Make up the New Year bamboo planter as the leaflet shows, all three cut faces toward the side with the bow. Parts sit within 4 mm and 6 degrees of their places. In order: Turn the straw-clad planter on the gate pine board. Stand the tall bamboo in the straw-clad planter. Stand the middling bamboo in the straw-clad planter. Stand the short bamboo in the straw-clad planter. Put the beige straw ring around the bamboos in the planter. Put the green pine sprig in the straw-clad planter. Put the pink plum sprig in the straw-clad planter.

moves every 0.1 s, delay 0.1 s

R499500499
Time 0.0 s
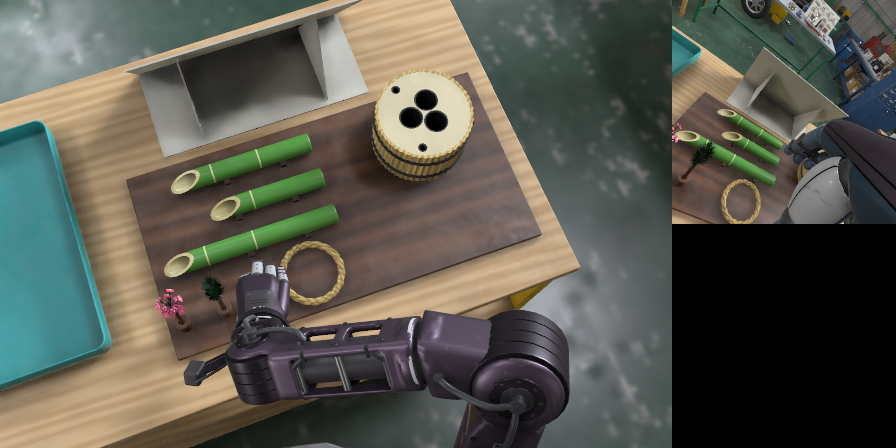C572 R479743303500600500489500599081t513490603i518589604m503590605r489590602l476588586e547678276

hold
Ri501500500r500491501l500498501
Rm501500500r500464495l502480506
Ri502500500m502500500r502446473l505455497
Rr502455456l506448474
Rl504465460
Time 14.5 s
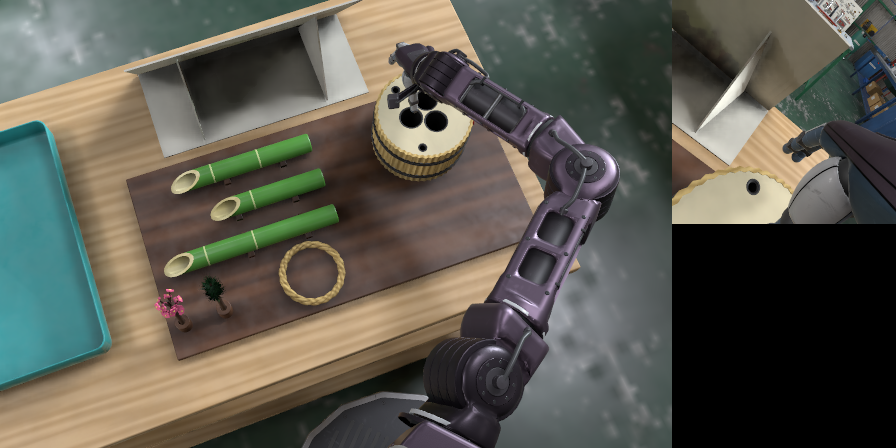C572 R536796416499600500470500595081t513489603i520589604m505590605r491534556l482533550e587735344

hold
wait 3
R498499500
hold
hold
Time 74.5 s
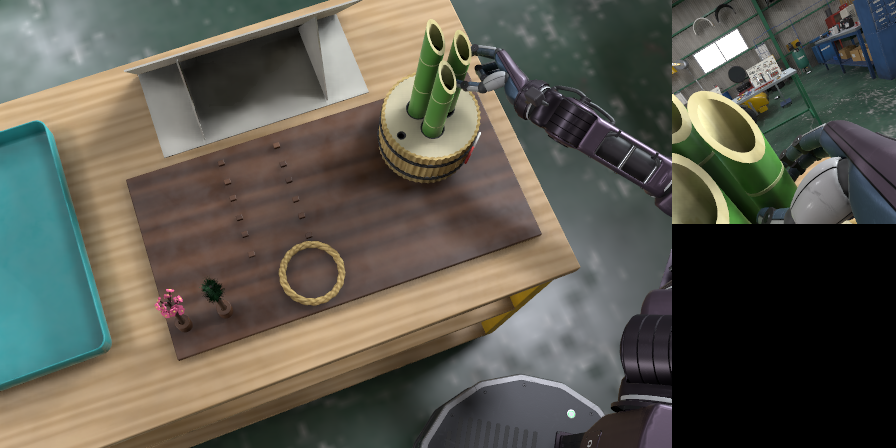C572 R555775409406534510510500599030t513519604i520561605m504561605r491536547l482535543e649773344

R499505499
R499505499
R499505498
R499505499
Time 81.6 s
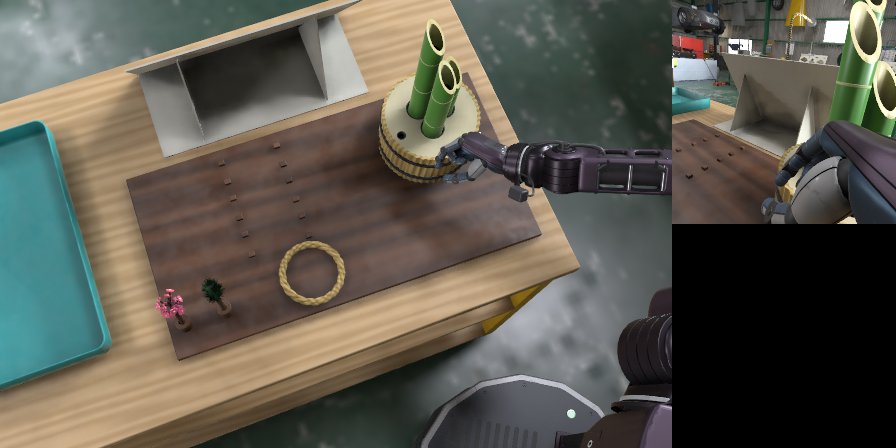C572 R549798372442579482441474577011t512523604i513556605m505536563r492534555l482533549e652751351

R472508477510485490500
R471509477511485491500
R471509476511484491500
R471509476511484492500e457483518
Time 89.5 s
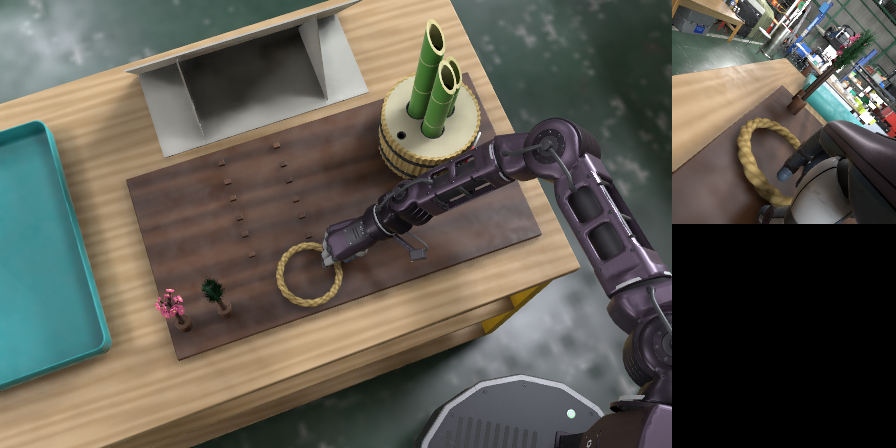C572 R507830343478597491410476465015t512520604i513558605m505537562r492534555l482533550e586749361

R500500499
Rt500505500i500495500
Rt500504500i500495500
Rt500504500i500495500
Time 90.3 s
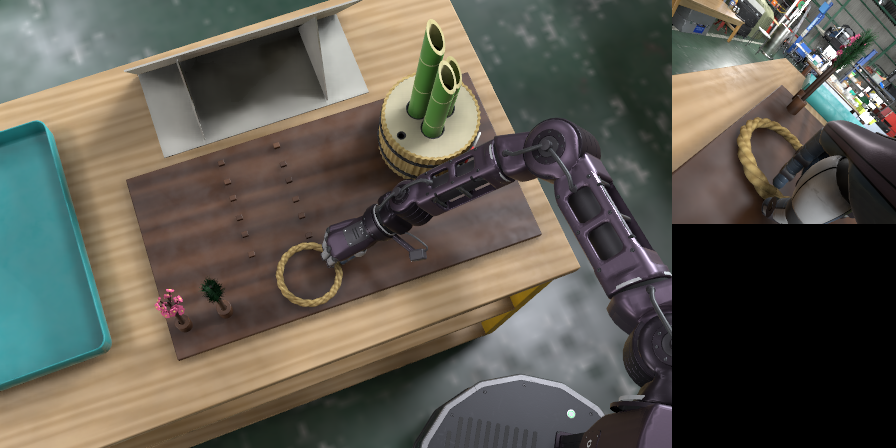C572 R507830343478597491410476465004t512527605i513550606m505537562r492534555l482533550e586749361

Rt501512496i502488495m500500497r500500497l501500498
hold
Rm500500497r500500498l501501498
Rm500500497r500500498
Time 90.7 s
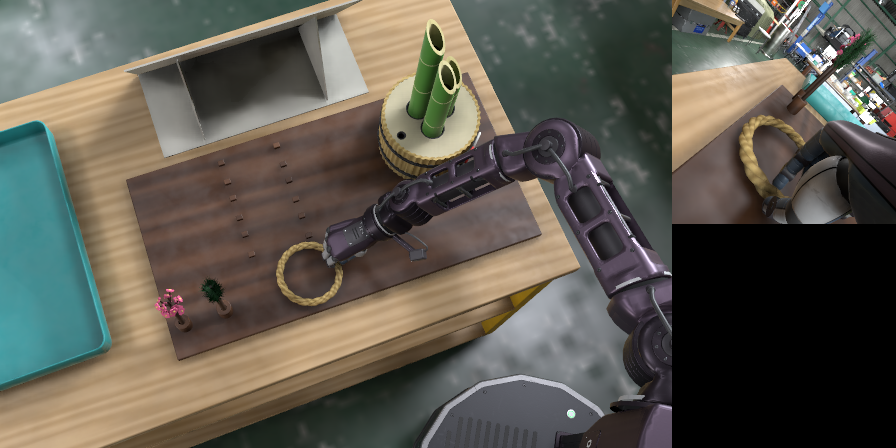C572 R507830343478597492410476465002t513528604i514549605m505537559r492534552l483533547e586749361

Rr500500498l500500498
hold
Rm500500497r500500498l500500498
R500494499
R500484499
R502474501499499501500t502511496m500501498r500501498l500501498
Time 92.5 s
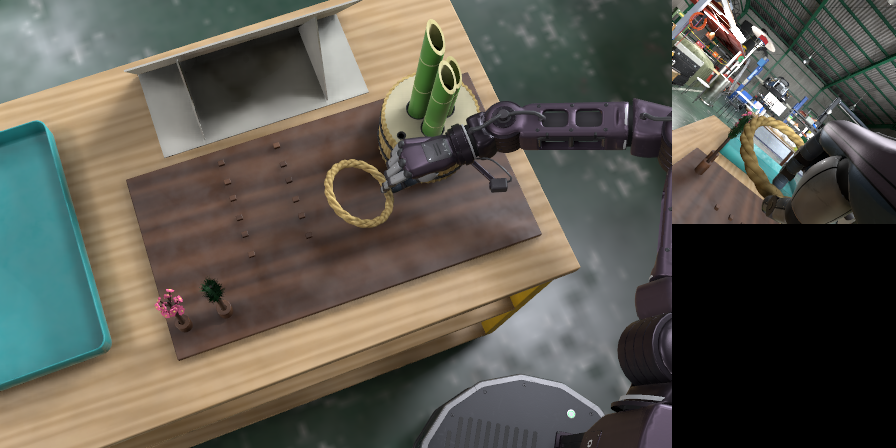C572 R530778363440578483425437479003t513528604i514549605m506538553r491535547l482535542e636742360

R525452518501511504500
R524453518502511502500
R524452518502512500500
R523452520502513499500
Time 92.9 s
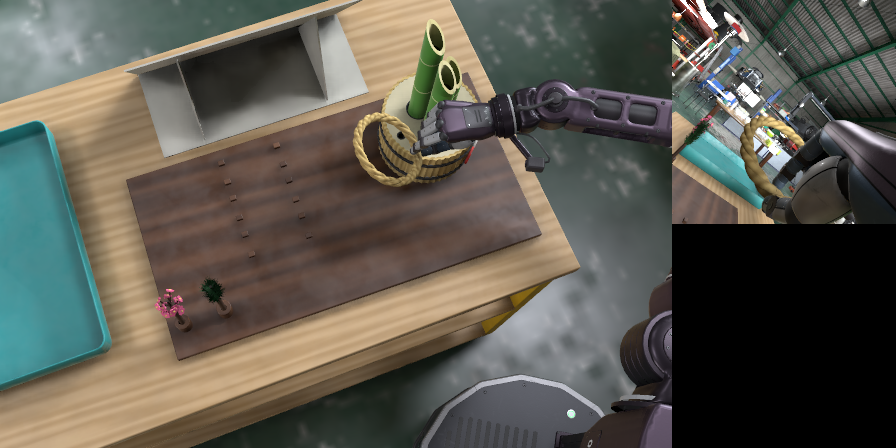C572 R540759371435575495425434489003t513528604i514549605m506538553r491535547l482535542e649734355

R522453521502514497500
R522454523501515495500
R520457523500516493500
R518464523499516491500
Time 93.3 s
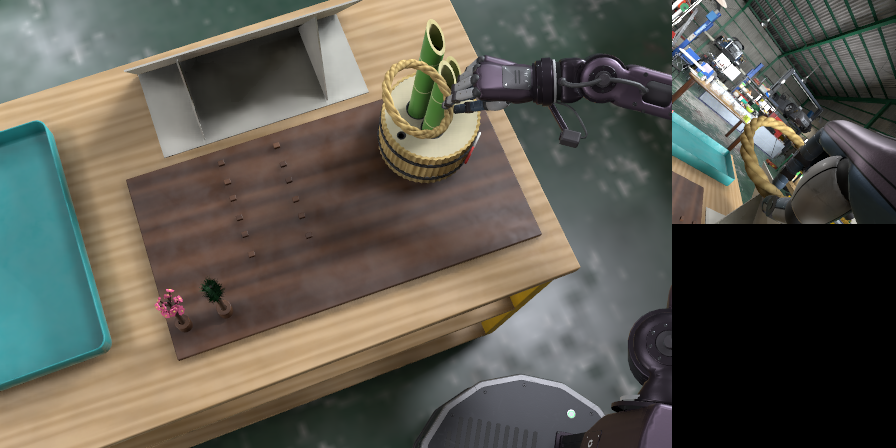C572 R550741381439579508421439504003t513528604i514549605m506538553r491535547l482535542e654716347

R514473522498516490500
R510482521496515489500
R508489520495514488500
R505495518494513487500
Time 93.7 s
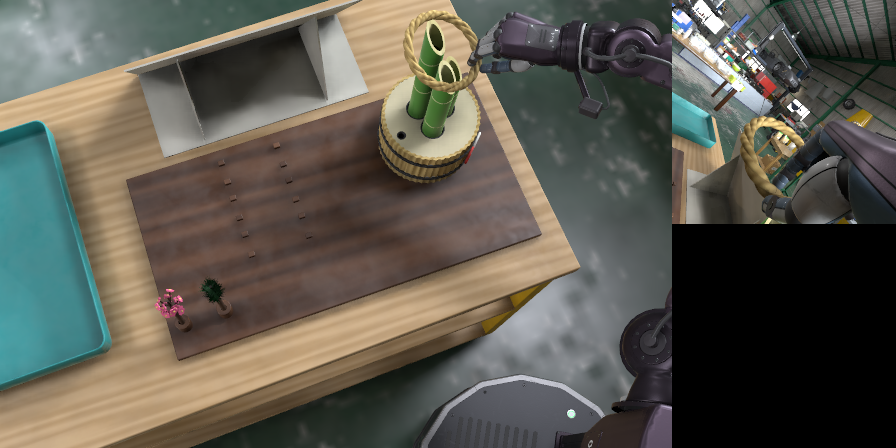C572 R556731390454587516416452524003t513528604i514549605m506538553r491535547l482535542e649696340

R504500515494512488500
R502502513494510489500
R502503512494509490500
R501503510495508491500
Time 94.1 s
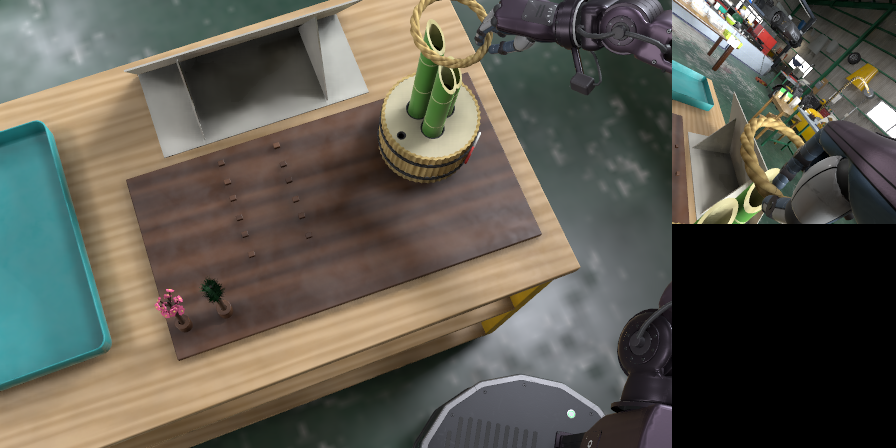C572 R558731397472595514414468540003t513528604i514549605m506538553r491535547l482535542e638685338

R501502507496506493500
R500501503498504496500
hold
R500500499
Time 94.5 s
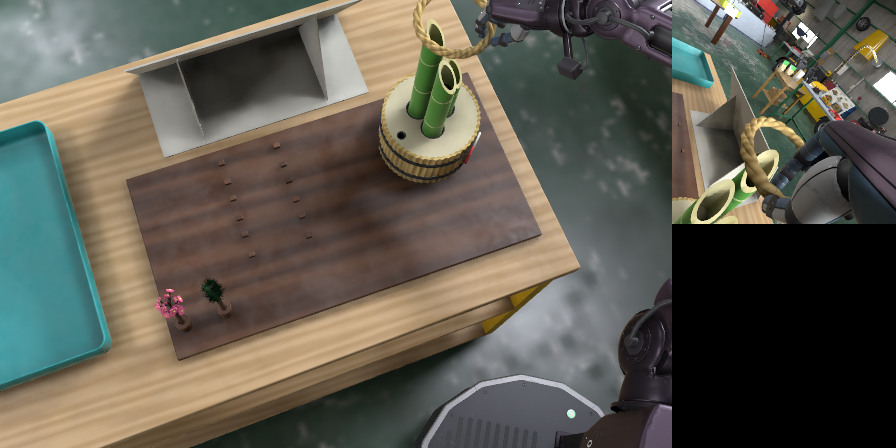C572 R559732399481597511415478548003t513528604i514549605m506538553r491535547l482535542e633682337

hold
hold
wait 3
R498508499501500498500
R497517498501500497500
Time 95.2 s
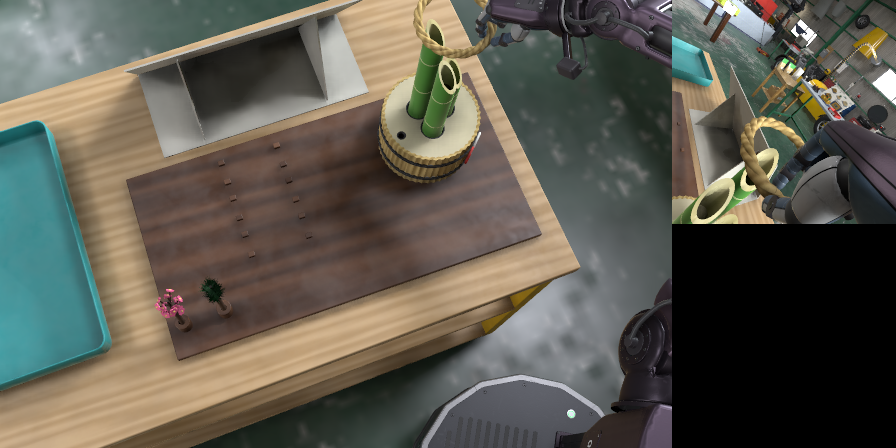C572 R559732399481597511415478548003t513528604i514549605m506538553r491535547l482535542e632682337

R498525498
R499529498
R501534498
R502538498
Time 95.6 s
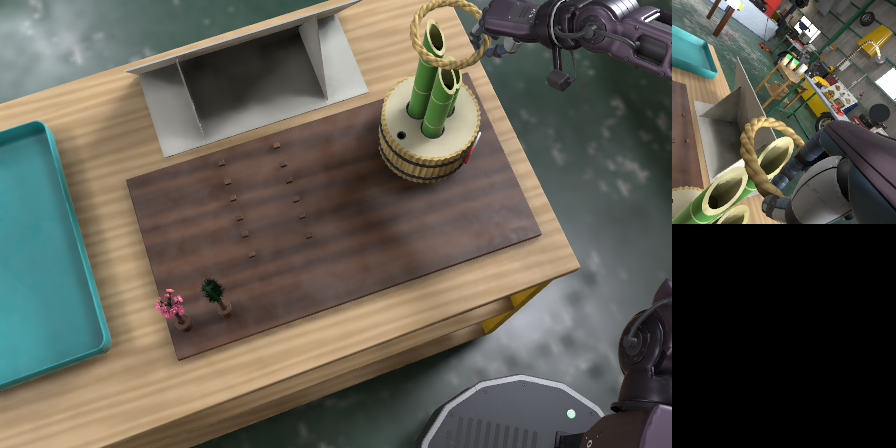C572 R559743399483598512415480548003t513528604i514549605m506538553r491535547l482535542e631684340

R502541497
R502541497
R501542498
R500542499
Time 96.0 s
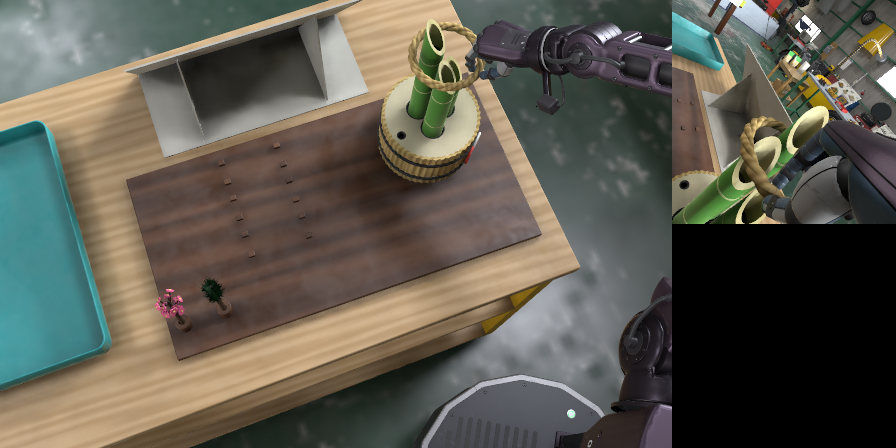C572 R560759399483598512415479548003t513528604i514549605m506538553r491535547l482535542e632690346

R500542499
R500542498
R500542499
R499541499
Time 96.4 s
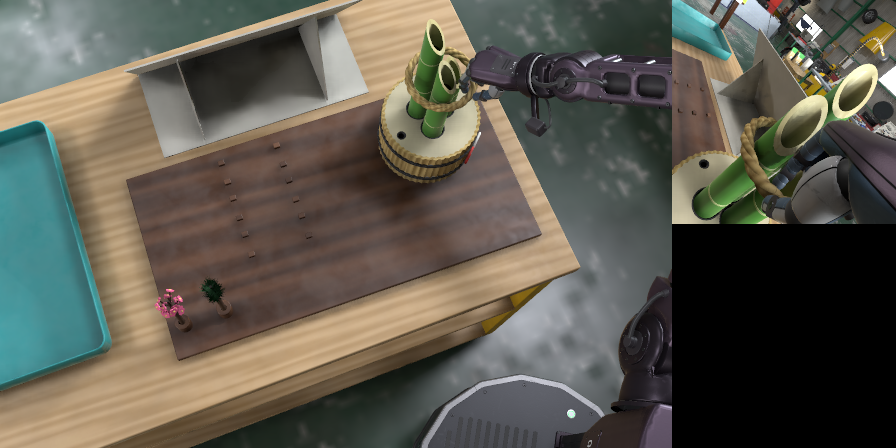C572 R560779399483598512415480548003t513528604i514549605m506538553r491535547l482535542e631700352

R499541499
R499541499
R499535499
R499530499
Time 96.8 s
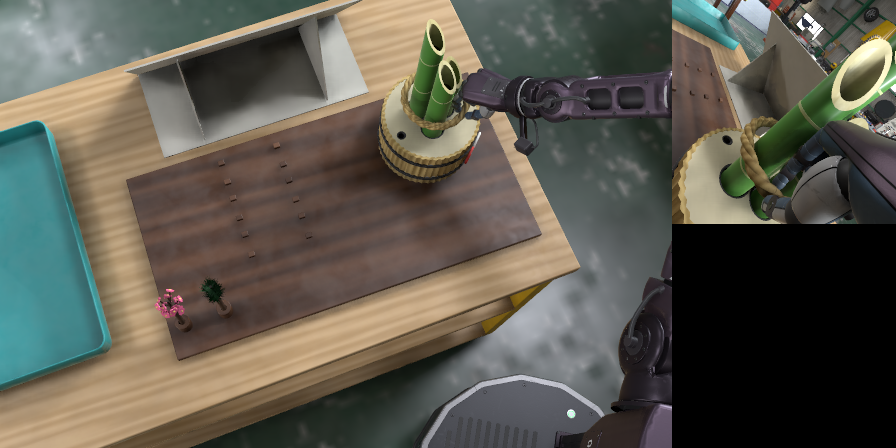C572 R560793399483598512415479548003t513528604i514549605m506538553r491535547l482535542e630711358

R500523499t500511497r500501500
R500517498
R500509499e496506503
R500503499e496500501
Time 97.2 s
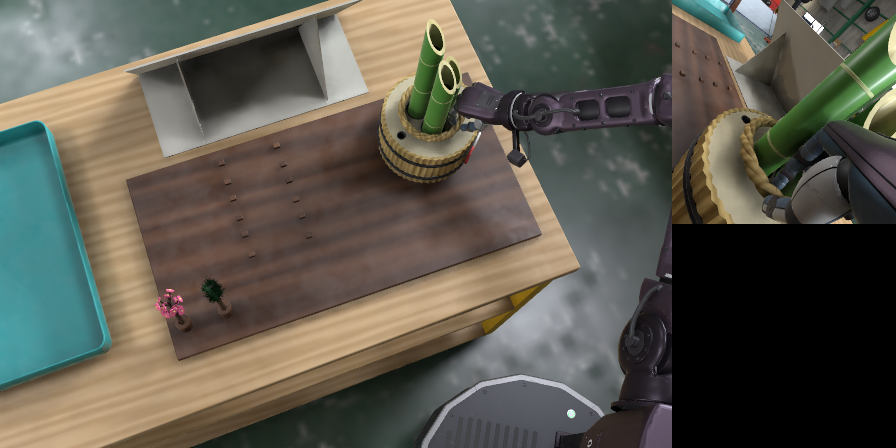C572 R560802398483598512415479548003t513528604i514549605m506538553r491536547l482535542e629717360

Re497501501
hold
hold
hold
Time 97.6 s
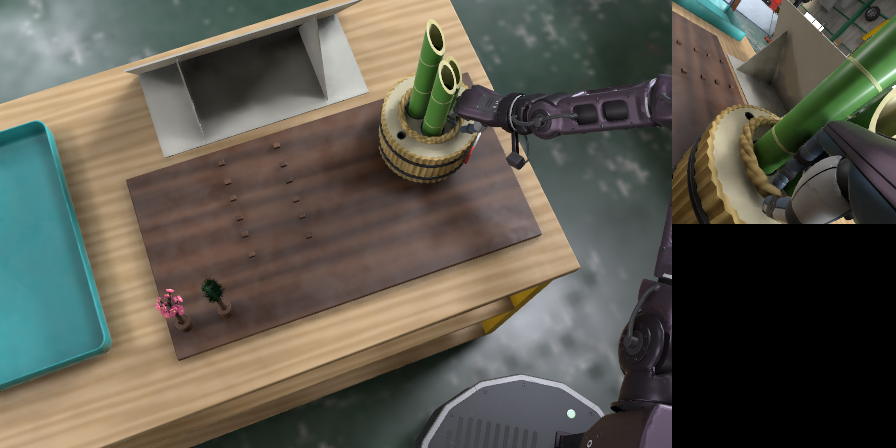C572 R560802398483598512415479548003t513528604i514549605m506538553r491536547l482535542e628717360

Rt500506498i501494498
Rt500500499i500499500
Rt500498500i500502500
Rt500496500i499504500
hold
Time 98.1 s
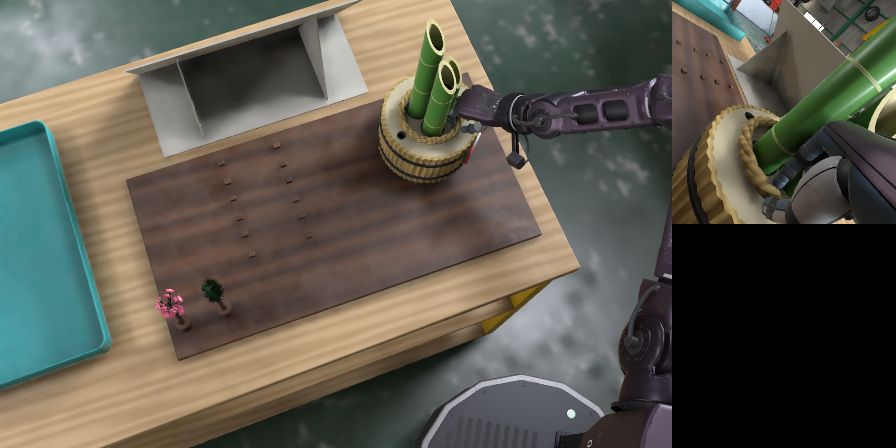C572 R560802398483598512415479548006t513526604i513551606m506538553r491536547l482535542e628717360

Rt500498500i500502500
Ri500502500m500500503r500500501l500499501
Rm500499506r500498505l500498504
R501494498m500499504r500499504l501497504
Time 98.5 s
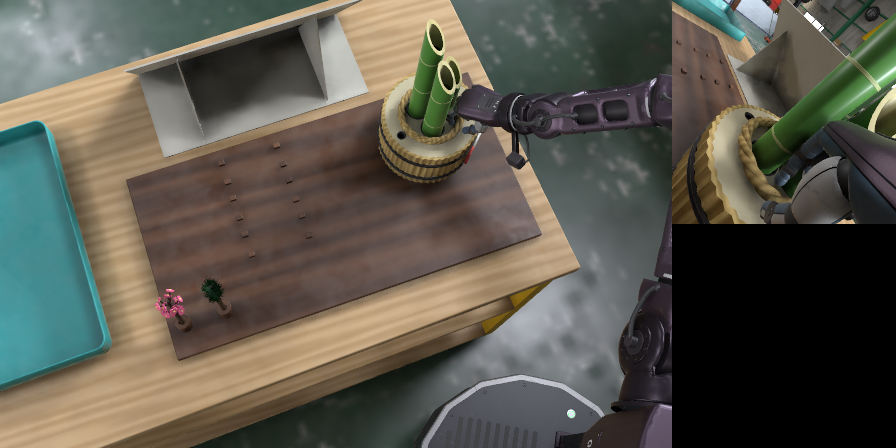C572 R560802398483598512415479548009t513524604i513554605m506537556r491536548l481534544e628717360

R504485497m500498504r500498506l501499505
R510479493m500499503
R518480487r500499504l500500503
R515487478498501501500t500498500i500502500r500500502
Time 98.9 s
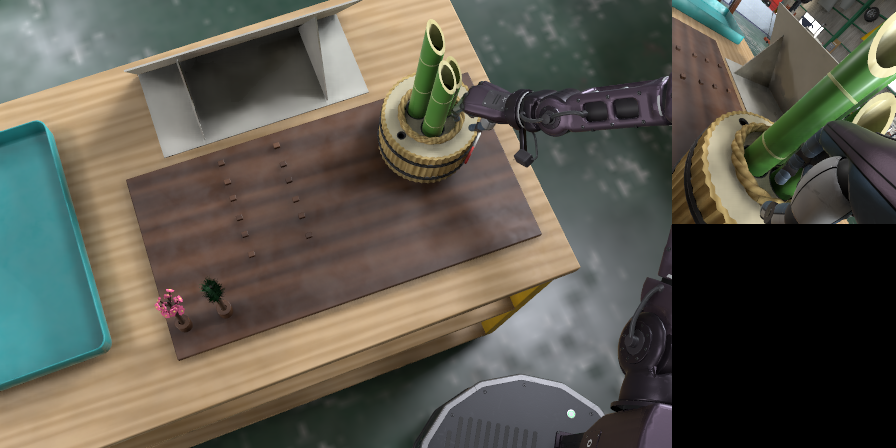C572 R565795395483598512415479548009t513524604i513555605m506536560r492534555l482533549e632710357

R503494468496503502500m500500502
R485500461493505504500
R471504456492506505500m500501501
R462506456491506507500m500501501
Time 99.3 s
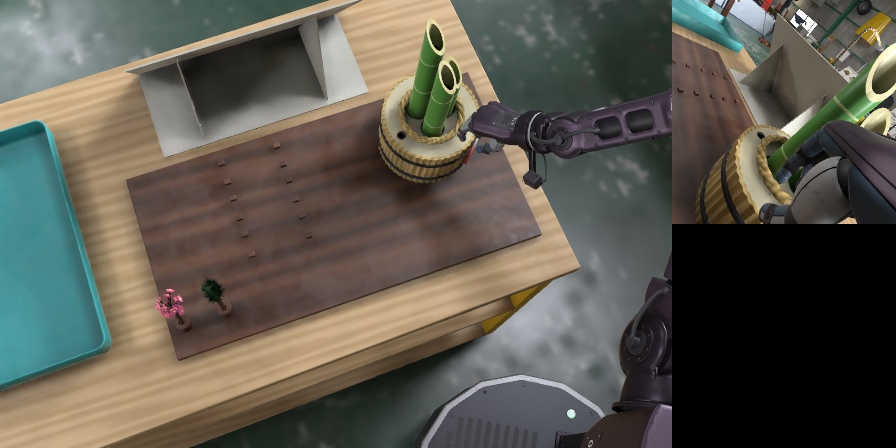C572 R558795379478597504420479556012t512522604i513557605m506536562r492534555l482533550e630706356

R458508459491506508500
R455508463491506510500
R453509465491506512500e482540516
R453509467491506513500
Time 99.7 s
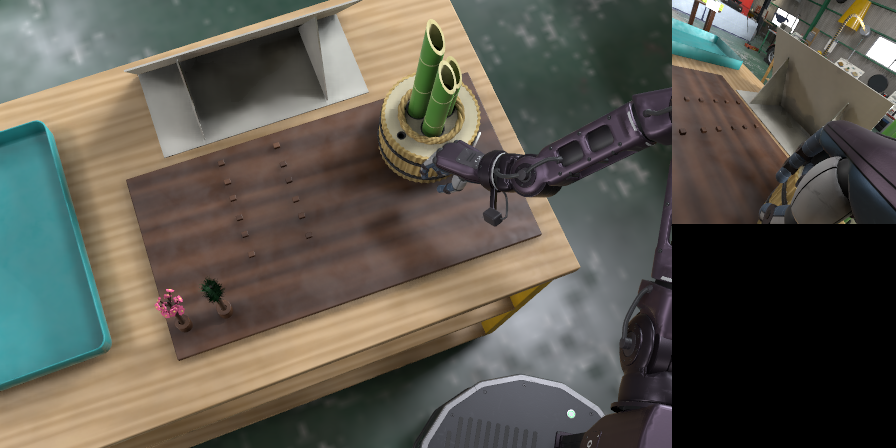C572 R542798366466594496427476564012t512522604i513557605m506537562r492534555l482533550e621716361

R453509468490506515500
R455509470490507517500
R458509471490507518500
R461508472491507518500
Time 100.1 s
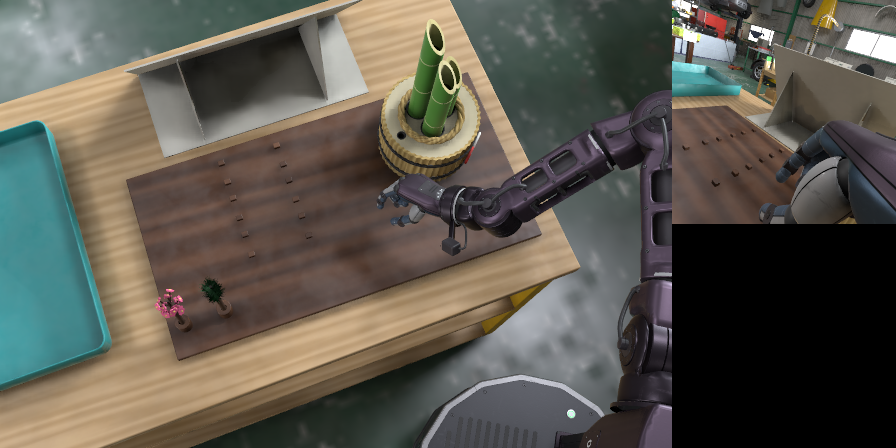C572 R524802355446584488439472574012t512522604i513557605m506537562r492534555l482533550e619745365

R463508472492508518500
R465508473492509517500
R467508473492510517500
R468507474492511516500e477559467
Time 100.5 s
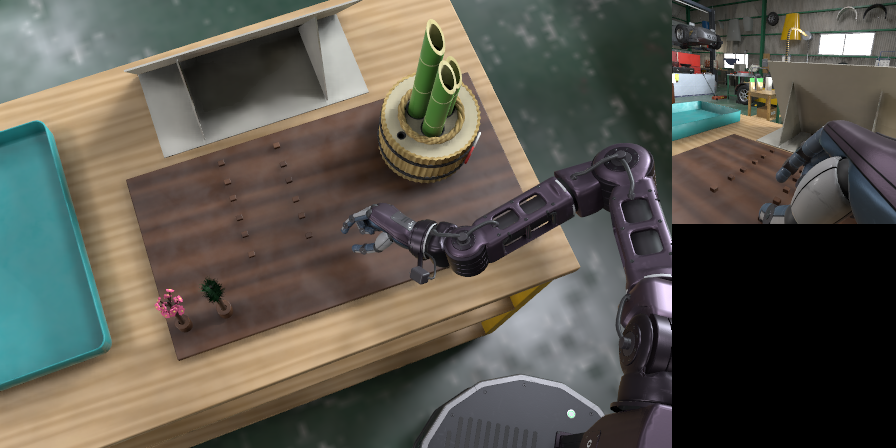C572 R509804344427567487456469584012t512522604i513557605m506537562r492534555l482533550e613775356

R469507474492512515500e474553463
R469506474492513514500e471549458
R469506474492514513500e469544454
R470504475492515512500e466536452
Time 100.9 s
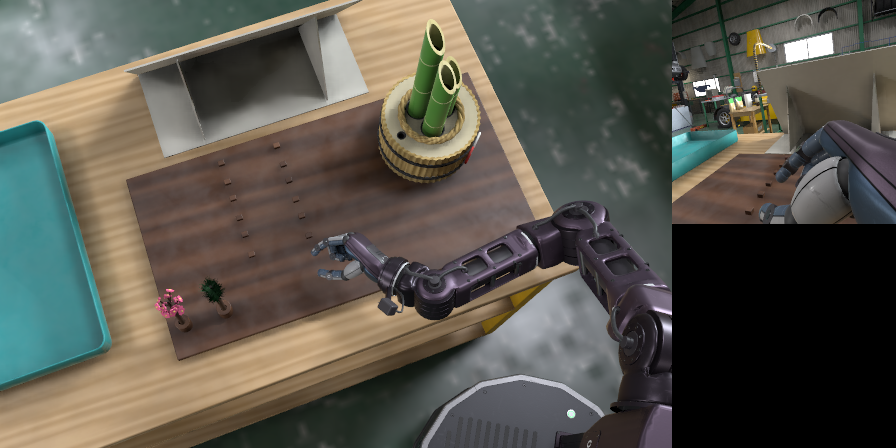C572 R496806335414551495478472593012t512522604i513557605m506537562r492534555l482533550e601795340

R470504475491516511500e464529451
R471503476491516509500e464524447
R472502477491517508500e465522439
R474501478491517506500e466516436
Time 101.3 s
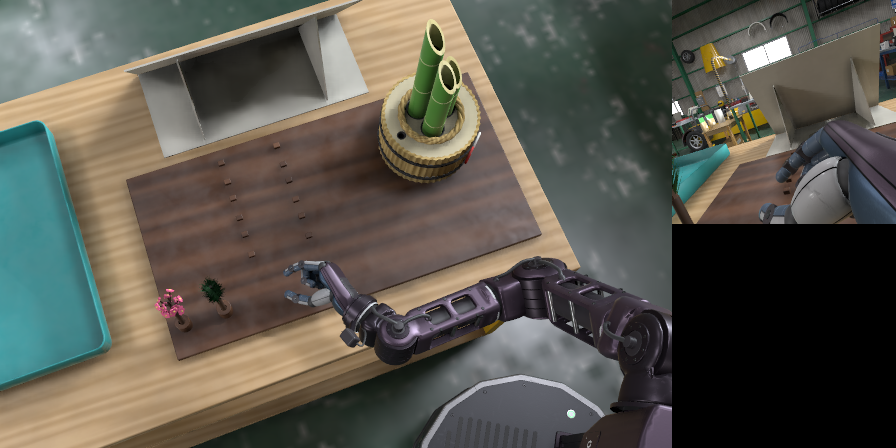C572 R484807326408539509502483598012t512522604i513557605m506537562r492534555l482533550e587805318

R477500479491516505500e466506443
R479500481491515504500
R481500484492514504500
R485500487494511503500e475492469
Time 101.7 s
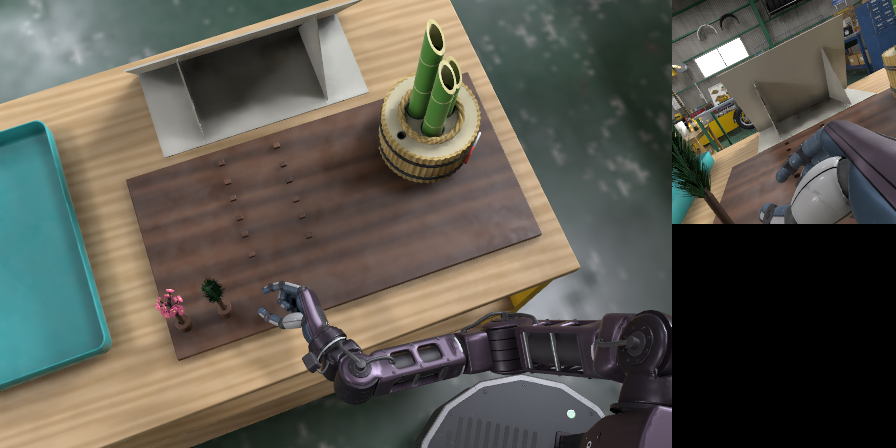C572 R475808319410535524524495597012t512522604i513557605m506537562r492534555l482533550e573805299

R490499490496508502500
R495499493498505501500
R498499497
hold
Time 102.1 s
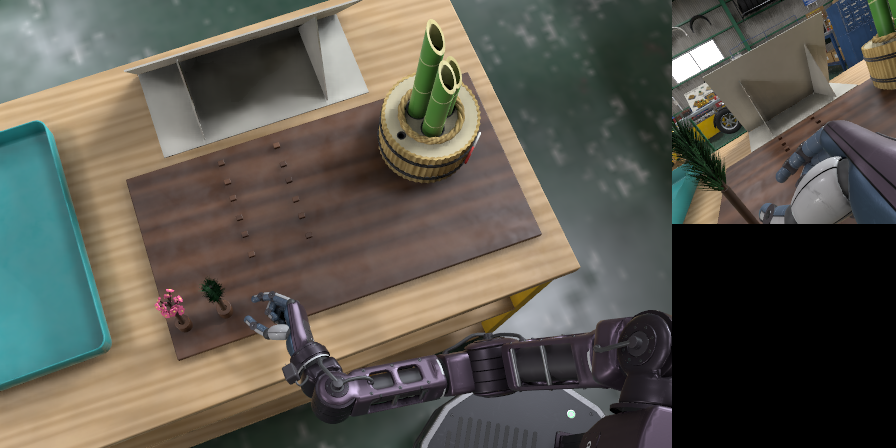C572 R472808317411534530532499595012t512522604i513557605m506537562r492534555l482533550e568803293

hold
hold
R500500501500497500500
R498500503500495500500
R496500506500491500500
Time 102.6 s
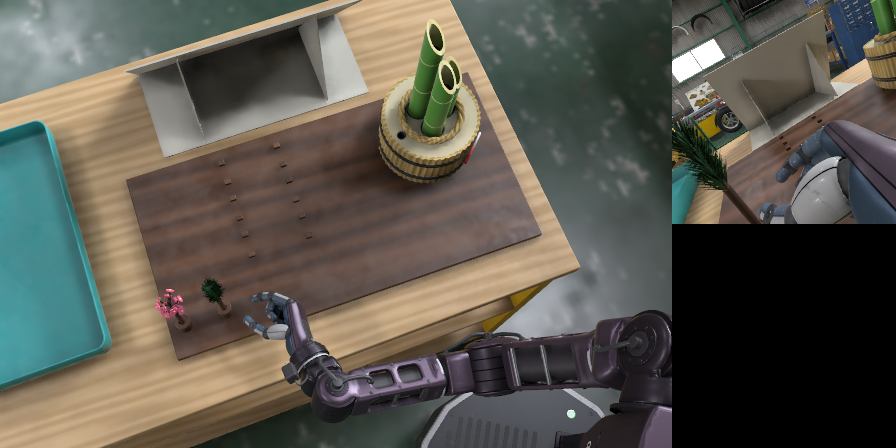C572 R472808317410535527529500596012t512522604i513557605m506537562r492534555l482533550e569804294

R494500507499487500500
R493500509499484500500
R492500510500483500500
R490500509500482500500
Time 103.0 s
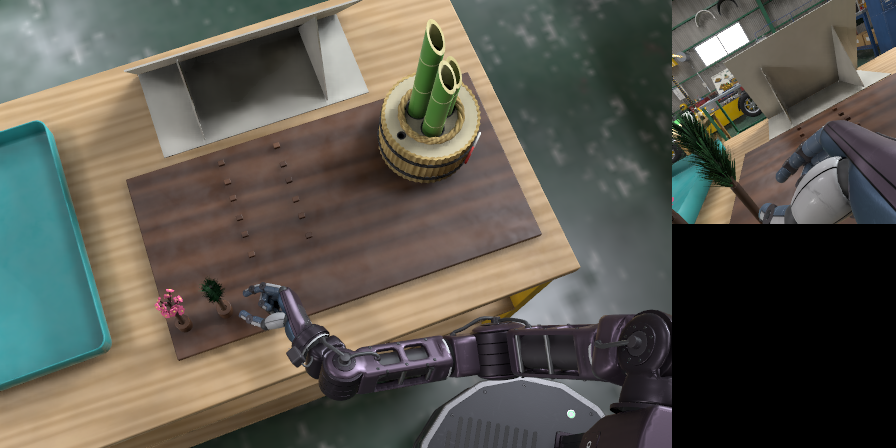C572 R468808320407535508509500600012t512522604i513557605m506537562r492534555l482533550e573804302

R489499507500481501500
R488498506500481501500
R489499505500483500500
R489499503500485500500e499489526
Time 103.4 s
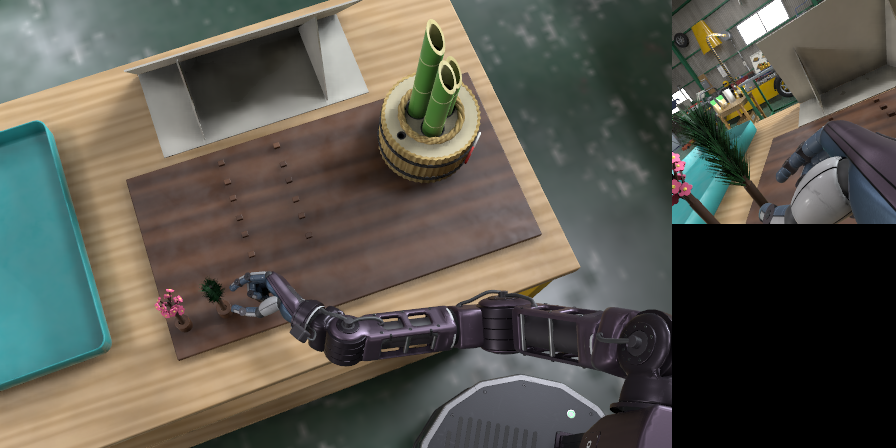C572 R464808322407534485484501599012t512522604i513557605m506537562r492534555l482533550e574802312

R489499500500486500500
R490499500500488500500
R491499499500490500500
R493499499500492500500
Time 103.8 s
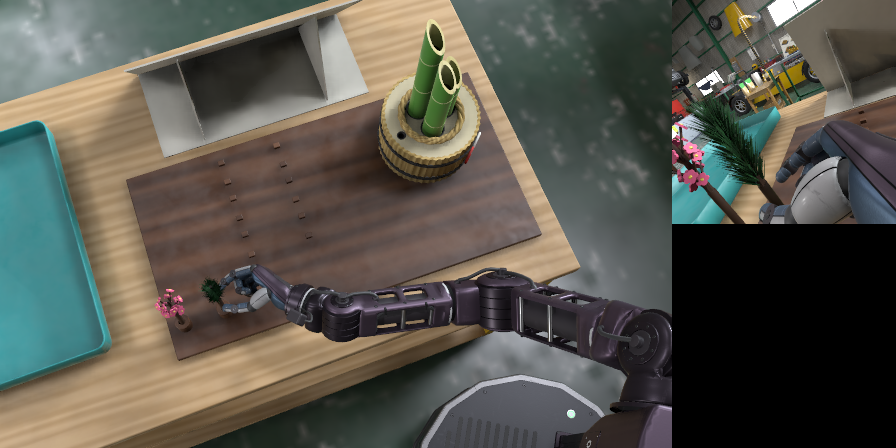C572 R459808322411534468467501594012t512522604i513557605m506537562r492534555l482533550e573798320

R495499499500495500500
R498499499
R500500499501499500500
hold
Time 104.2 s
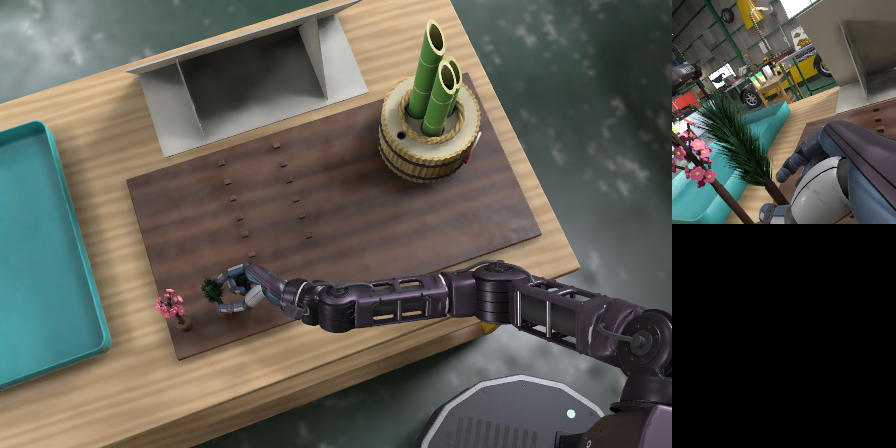C572 R458808322412534465463500593012t512522604i513557605m506537562r492534555l482533550e572797321

Rt500504500i500495500
hold
Ri500495500
Rt500503500i500494500
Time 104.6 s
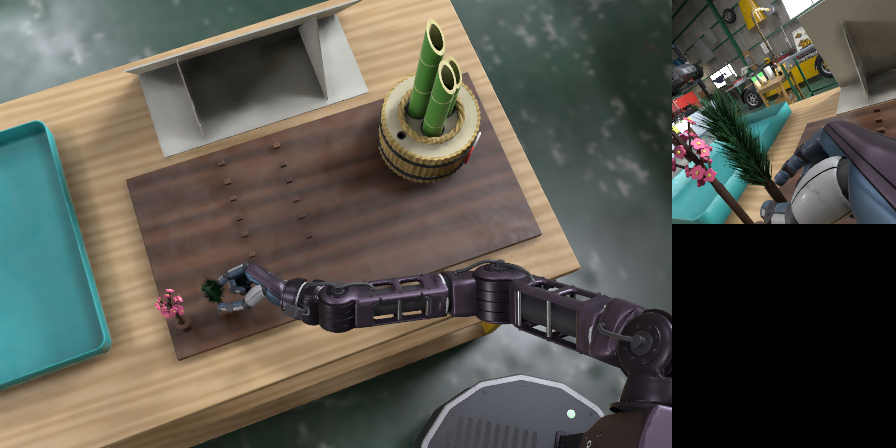C572 R458808322413534465463500593007t513525604i513552606m506537562r492534555l482533550e572797321

Rt500503500i500494500
Rt500503500i501494500
Rt500503500i501494499
Rt500500501
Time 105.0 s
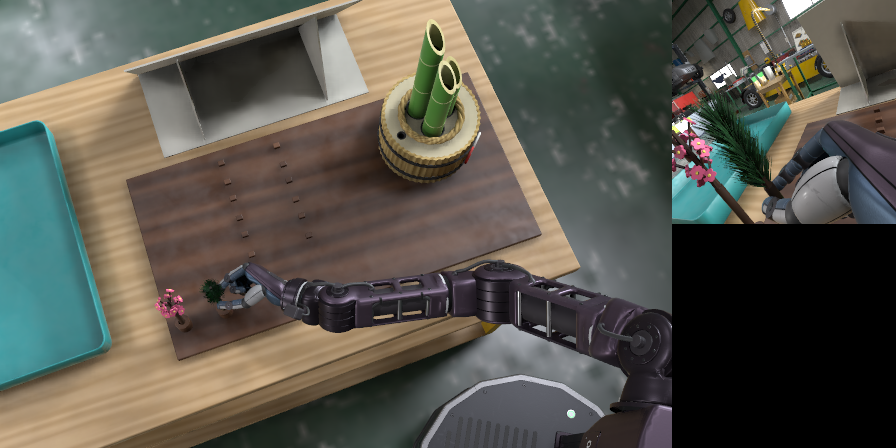C572 R458808322413534465463500593002t513528604i514547606m506537562r492534555l482533550e572797321

Rt501504499i501495498m500500499
Rt501509497i501491497m500500497r500500498l501501498
Rt501512496i501491497
Rt501512496i502490496m500500497r500500497
